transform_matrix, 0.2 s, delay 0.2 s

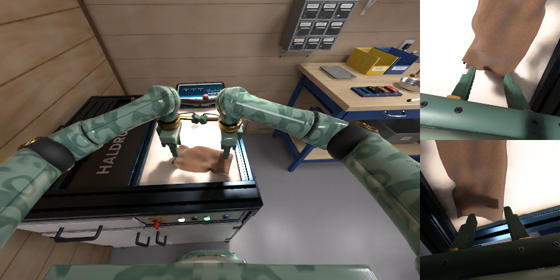R 461 -58 963, 0 1 -100, 100 -3 0, 48. L 472 128 961, 0 0 -100, -100 2 0, 48. Base. Head 0 49. Camera 139 0 1387, 66 0 -75, 0 -100 0
right matrix: 0.030 1.000 0.001 0.461 1.000 -0.030 0.005 -0.058 0.005 0.001 -1.000 0.963; gripper: 0.048
left matrix: -0.024 -1.000 -0.002 0.472 -1.000 0.024 0.002 0.128 -0.002 0.002 -1.000 0.961; gripper: 0.048
base: 0.000 0.000 0.000
head: 0.000 0.850

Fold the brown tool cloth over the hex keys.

right matrix: 0.030 1.000 0.001 0.465 1.000 -0.030 0.005 -0.057 0.005 0.001 -1.000 0.952; gripper: 0.052
left matrix: -0.023 -1.000 -0.001 0.475 -1.000 0.023 0.002 0.126 -0.002 0.001 -1.000 0.950; gripper: 0.044
head: 0.002 0.851
